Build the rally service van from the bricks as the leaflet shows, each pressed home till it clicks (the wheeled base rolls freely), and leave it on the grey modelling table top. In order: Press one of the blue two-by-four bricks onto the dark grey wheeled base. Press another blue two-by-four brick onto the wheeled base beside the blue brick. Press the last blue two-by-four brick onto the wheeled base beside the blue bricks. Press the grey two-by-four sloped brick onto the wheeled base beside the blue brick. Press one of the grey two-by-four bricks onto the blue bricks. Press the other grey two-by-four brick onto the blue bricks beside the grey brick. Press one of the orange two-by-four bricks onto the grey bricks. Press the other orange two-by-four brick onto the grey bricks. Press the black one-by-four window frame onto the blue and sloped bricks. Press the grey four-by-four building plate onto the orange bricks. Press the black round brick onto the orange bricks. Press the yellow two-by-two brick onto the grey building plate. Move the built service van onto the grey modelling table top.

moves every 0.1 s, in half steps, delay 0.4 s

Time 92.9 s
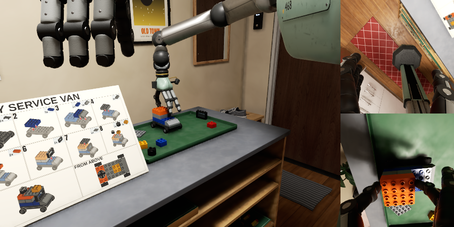C517 R490576519502600497563497423060t500462644i523586642m500540646r477579645e558475502 L481502320500600500510500600126t500576645i523426647m500426647r477426647e523417252

R532464508t500487500i500509494m500511500r500514492
R560494521t500487500i500509493m500511500r500514492
R579514533498498499500i500510492m500507500r500511492
R588522538500496500500t500495500i500505496m500503500r500509493
R594526540500496500500r500507494
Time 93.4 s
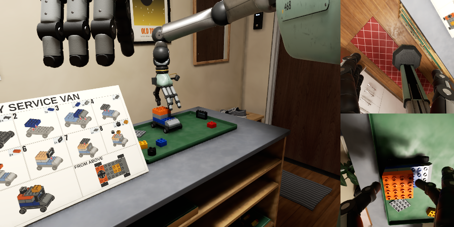C517 R491569520501600497563497423070t500456644i523589640m500545646r477584643e562473504 L481502320500600500510500600126t500576645i523426647m500426647r477426647e523417251

R594524540500494500500r500506495
R594524540500494500500i500504496
R591524537500494500500i500504496
R588524538501494498500
R579522533
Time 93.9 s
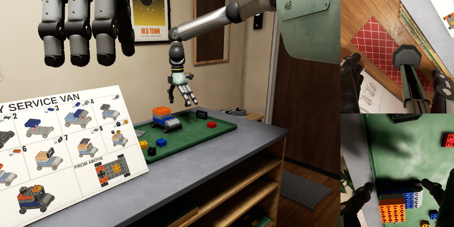C517 R513574531502600497566496425089t500446644i523598633m500553646r477600632e580471507 L482502320500600500510500600126t500576645i523426647m500426647r477426647e523417251

R558522524500498500500
R532520511500496500500
R516512503
hold
hold
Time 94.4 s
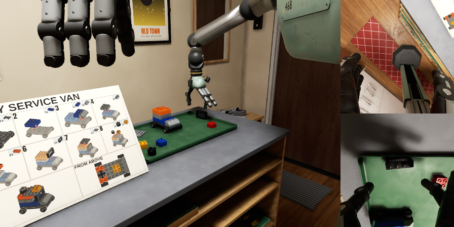C517 R536580542503600497569496428089t500446644i523599633m500553646r477602629e591469507 L482502320500600500510500600126t500576645i523426647m500426647r477426647e523417251

hold
R507510495t500502500m500498500
R508520493t500506500m500494500
R506528492t500509500m500491500
R505530494502500501500t500511500m500489500
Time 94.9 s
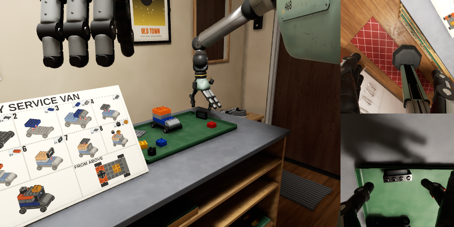C517 R538582543503600497570496429089t500446644i523599633m500553646r477602629e591469507 L481502319500600500510500600126t500576645i523426647m500426647r477426647e523417251

R505526494m500488500
R504518495t500506500m500488500
Rt500505500m500489500
R505502497t500506500m500495500
Rt500504500m500494499
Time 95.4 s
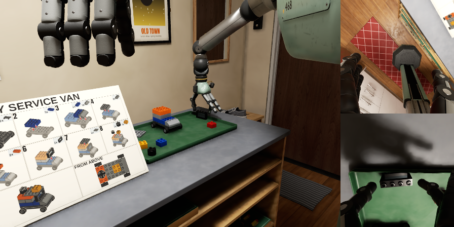C517 R539588542503600498570496429071t500454644i523599633m500543646r477602629e589470507 L482502320500600500510500600126t500576645i523426647m500426647r477426647e523417251

Rt500515499i500501499m500478495r500497502
R504498495t500526495i500498501m500463487r500494505
R504490495t500529493i500495504m500459484r500494505
R504466495t500531492i500495504m500458483r500494505
R501446493i500496503r500494505
R480444476r500493505
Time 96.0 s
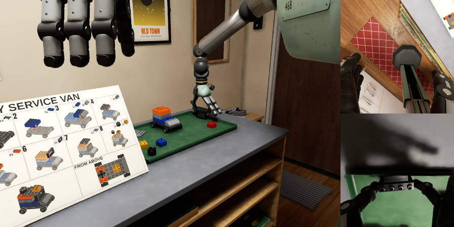C517 R539590542503600498570497429058t500459645i523598633m500534646r477601631e589471507 L482502320500600500510500600126t500576645i523426647m500426647r477426647e523417251

R460454457500498500500i500498501r500493505
R440458441500478500500
R430458433498458499500i500499501r500496503
R427458431498442499500i500497502
R427458431500430500500i500496502r500499500
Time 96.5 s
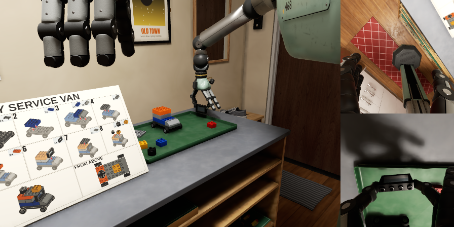C517 R536579539502600498570497429056t500460645i523591639m500534646r477592638e593468507 L482502320500600500510500600126t500576645i523426647m500426647r477426647e523417251

R429458429501424498500i500498501r500501499e415510500
R429458429500422497500i500499501
R426460430500420500500i500497502
R431476429498422499500i500497501
R450518447500426497500i500501499
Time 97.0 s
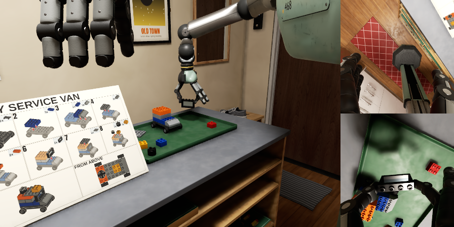C517 R516568522503600499596497472056t500460645i523586642m500534646r477586642e582469507 L481502320500600500510500600126t500576645i523426647m500426647r477426647e523417251

R468556466500434500500i500501499
R490562484500448500500i500497501
R502546494500464500500
R505524497502482501500
R505506497502494501500i500496502
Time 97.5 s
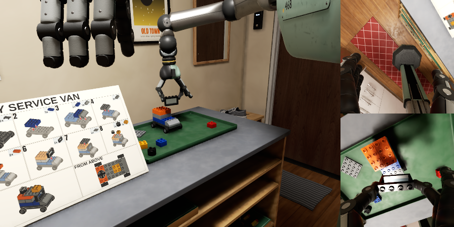C517 R498565506505600502590495544056t500460645i523585642m500534646r477584643e566472505 L481502319500600500510500600126t500576645i523426647m500426647r477426647e523416251

hold
hold
R501506498499502504500
R502512501
R503512500500500503500
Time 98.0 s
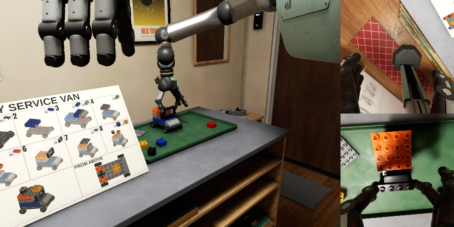C517 R497573505504600503577495564056t500460645i523580644m500534646r477584643e565473504 L482502320499600500510500600126t500576645i523426647m500426647r477426647e523416251

R503512497
R504510495
R504506495
R503506497
R503506497
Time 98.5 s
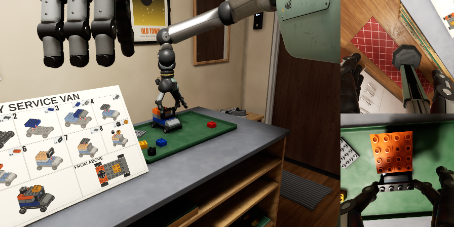C517 R496575506502600503577497563056t500460645i523578645m500534646r477584643e565474504 L482502320500600500510500600126t500576645i523426647m500426647r477426647e523416251

R504510495
R504516495
R504518498
R504520498
hold
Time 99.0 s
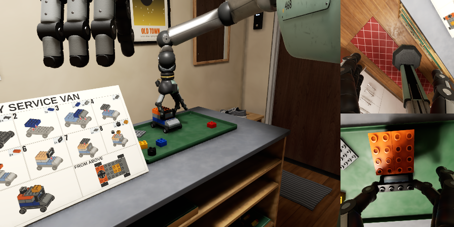C517 R497577506501600503577497563056t500460644i523578645m500534646r477584643e565474504 L482502319500600500510500600126t500576645i523426647m500426647r477426647e523416251

hold
R505510497
R505502497
R505500497
hold
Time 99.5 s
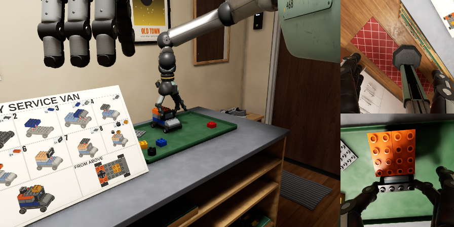C517 R496578506501600503578497563056t500461644i523578645m500535646r477584643e565475504 L482502319499600500510500600126t500576645i523426647m500426647r477426647e523416252

hold
hold
hold
hold
Rt500525494m500461486
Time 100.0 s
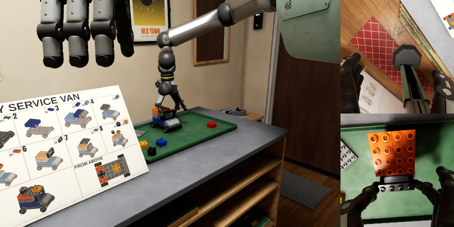C517 R496578506501600503577497563056t500461644i523578645m500535646r477584643e565475504 L481502320500600500510500600126t500576645i523426647m500426647r477426647e523416252

Rt500522496i500502499m500464489
Rt500506503i500509495m500480500r500511493
Rt500487506i500517490m500507505r500509494
Rt500469502i500519488m500529503r500515489
Rt500468498i500516489m500538498r500510492
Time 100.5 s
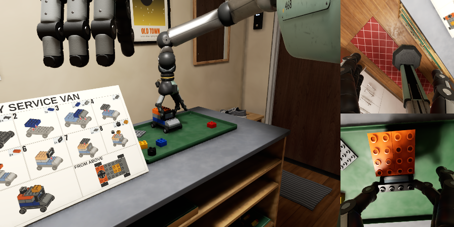C517 R497578506502600503577497563056t500460644i523578645m500535646r477584643e565475504 L482502319500600500510500600126t500576645i523426647m500426647r477426647e523416251

Rt500475496i500511492m500531496
Rm500517496r500505496
Rm500507498r500505496
Rt500497499m500502499
R503482497t500502499m500496500
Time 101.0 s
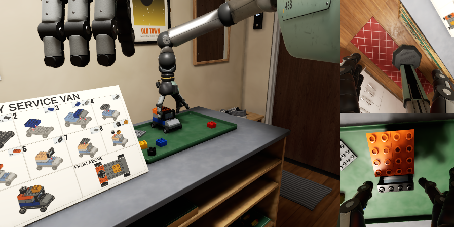C517 R497578506502600503577497563111t500433648i523599633m500563649r477597634e565475504 L482502320500600500510500600126t500576645i523426647m500426647r477426647e523416252

R503454497t500506499m500492500
R488448490t500509499m500490500
R464464481t500510500m500489500e436496484
R439480474498510499500t500510500m500489500
R423484468500524500500t500508500m500489500
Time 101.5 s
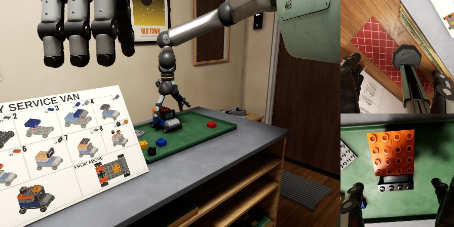C517 R497575506501600503577497563126t500427646i523601631m500570647r477603629e566473505 L482502320500600500510500600126t500576645i523426647m500426647r477426647e523416251

R418488465500536500500t500507500m500489500e392500456
R418486465500544500500t500506500m500489500e386482447
R421494467500550500500t500507500m500489496e384482437
R427514466500552500500t500508500m500489492e387498427
R446542474500552500500t500509499m500496496e403528429
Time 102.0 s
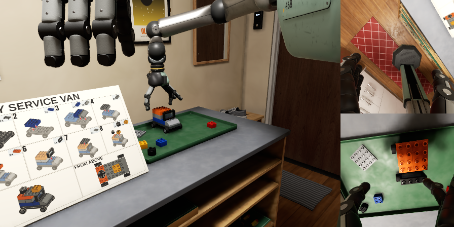C517 R481567500502600502585498553096t500440645i523601631m500554647r477603629e550472499 L481502320500600500510500600126t500576645i523426647m500426647r477426647e523416251

R471570485500554500500t500509498m500497495e428552437
R496586492500552500500t500509495
R507584495502548501500t500509492
R509568495500540503500t500503501i500501499m500494498
R511546493500530500500t500509502i500498501m500485496r500497503
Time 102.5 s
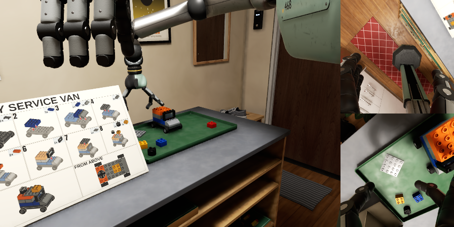C517 R461572493503600500600497507072t500450645i523601631m500540641r477603629e530472487 L481502319499600500510500600126t500576645i523426647m500426647r477426647e523416251

R511524493500518500500t500502497i500502498m500501500r500500499
Rt500506498i500502499m500497500r500499501
R511502496t500498495m500509502r500502498
Rt500498497i500504497
hold
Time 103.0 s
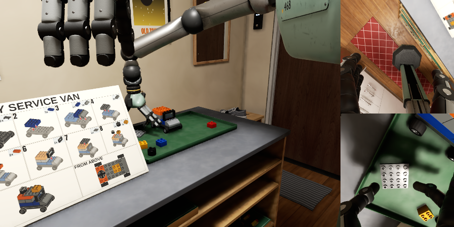C517 R460590493503600499595497470052t500460643i523599633m500530637r477601630e527482483 L482502320499600500510500600126t500576645i523426647m500426647r477426647e523416251

Rr500502498
R509502495
R509510495
R508518496
R508524496i500502498
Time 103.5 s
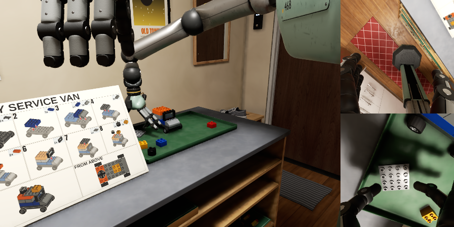C517 R460590493502600499595498469058t500461637i523602630m500538639r477600631e527483483 L482502320500600500510500600126t500576645i523426647m500426647r477426647e523416251

R509526495
R512522494
R513516493
hold
hold
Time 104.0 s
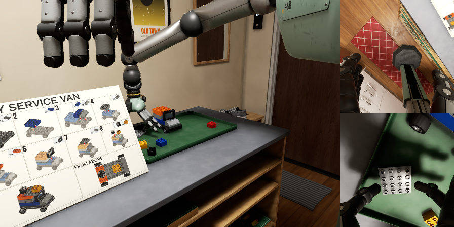C517 R460594493502600499595498469059t500461637i523601631m500538639r477601630e525486480 L482502320500600500510500600126t500576645i523426647m500426647r477426647e523416251

hold
hold
hold
R513502487
R514502486
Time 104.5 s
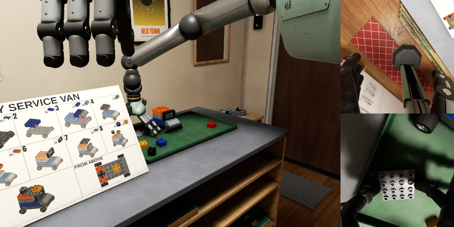C517 R460597494502600500595498469060t500461637i523601631m500538639r477601630e525487480 L482502320500600500510500600126t500576645i523426647m500426647r477426647e523416251

hold
Rt500499500
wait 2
Rt500502497i500502498m500498497r500501499
R513504487t500504496m500498500
Rt500510498i500499500m500485497r500499500
Rt500509499i500498502r500498502
Rt500504501i500498502m500492499r500498502
Rt500501500m500495499
R513504487t500501500
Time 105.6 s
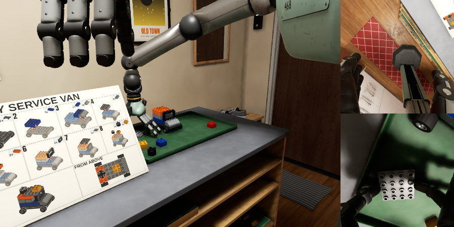C517 R460597493502600500595498469057t500462635i523601631m500537637r477601631e525487480 L482502320500600500510500600126t500576645i523426647m500426647r477426647e523416251

Rt500503499m500494498
R514502489t500505498m500493497
R514500489i500499501m500491496r500499501
R513492490t500506498
R510466490t500507497i500498501m500489496r500498502
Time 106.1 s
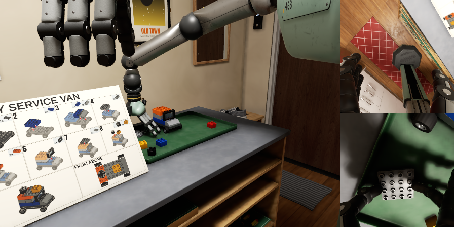C517 R460597494502600500595498468051t500465635i523598634m500533637r477598633e525487480 L482502320500600500510500600126t500576645i523426647m500426647r477426647e523416252

R510440490t500508497i500498502r500498502
R512426489t500509497i500498502m500487496r500497502
R512420489498494499500i500495503m500486495
R516412493500476497500t500510496i500496503m500485495r500498502
R527408504500458497500t500511496m500484494r500499500e499448502
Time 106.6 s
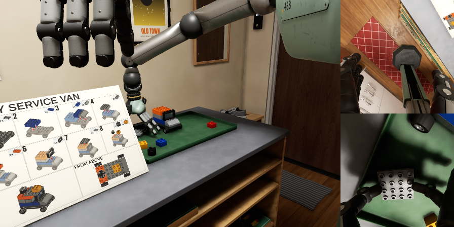C517 R460592494502600500595498468051t500464634i523596635m500533636r477596635e527482483 L481502320500600500510500600126t500576645i523426647m500426647r477426647e523416251

R555430521501446498500i500501499e521448519
R581460537501442498500t500497498i500512490m500508499r500510492
R590486542500442497500t500492500m500514502r500511491
R558498524498464499500t500491501m500514502r500510492
R520502504i500509493m500508502
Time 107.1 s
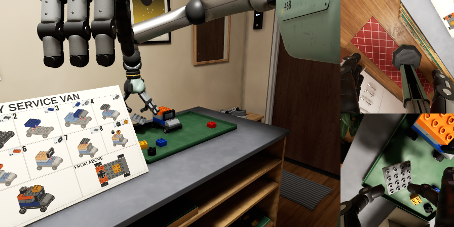C517 R463568495502600500600498491030t500472631i523589640m500520631r477591639e536467492 L481502319500600500510500600126t500576645i523426647m500426647r477426647e523416251

Ri500506495
Rt500498501i500506495
hold
L505500497
hold
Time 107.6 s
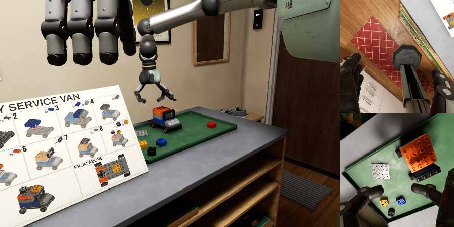C517 R477565502502600501597498524049t500466630i523598634m500533633r477602630e547465498 L482502320499600500510500600126t500576645i523426647m500426647r477426647e523416251

R504502495500510500500t500498503m500503503 L506502499
R496514489500538500500t500497505m500505506
R487528484500564500500m500504505
R479544478500580500500
R475556474500588500500
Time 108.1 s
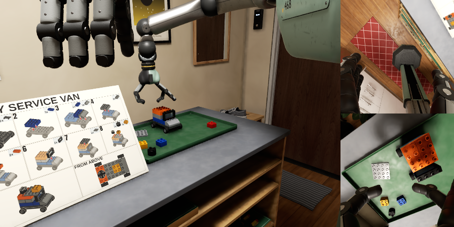C517 R477565502502600501597498523051t500464631i523602629m500533633r477602630e547465498 L482502320499600500510500600126t500576645i523426647m500426647r477426647e523416252

R473564473500594500500
R473566473499596502500
R476560475499596502500t500499500
R485548480500590500500
R494536485500580500500
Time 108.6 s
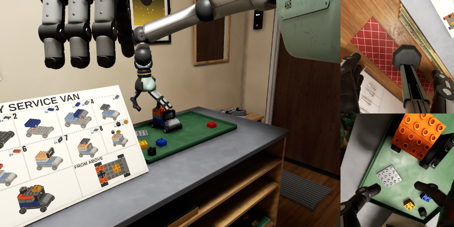C517 R470576498502600500590498456059t500461637i523603629m500538639r477602629e538474493 L482502320500600500510500600126t500576645i523426647m500426647r477426647e523416252

R502524488500560500500
R505510494500530500500
R507502495500508500500
hold
hold
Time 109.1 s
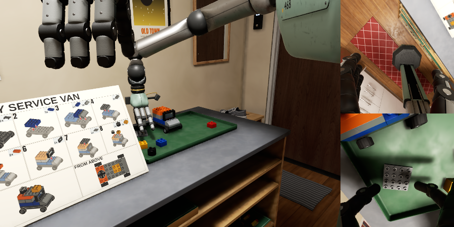C517 R464590494501600498528498404060t500460637i523603629m500538639r477602629e533485487 L482502320500600500510500600126t500576645i523426647m500426647r477426647e523416252

hold
hold
R507498498
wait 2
R506508492
R505518491
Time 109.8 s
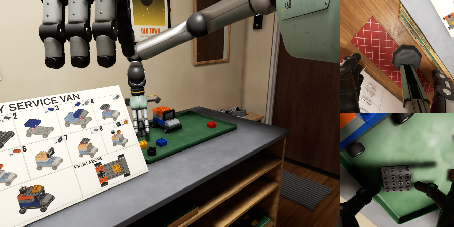C517 R464590493500600498520498402060t500460637i523603629m500538639r477602629e533485487 L482502320500600500510500600126t500576645i523426647m500426647r477426647e523416252

R508526491
R509528492
R508522493
R509514495
R511508493
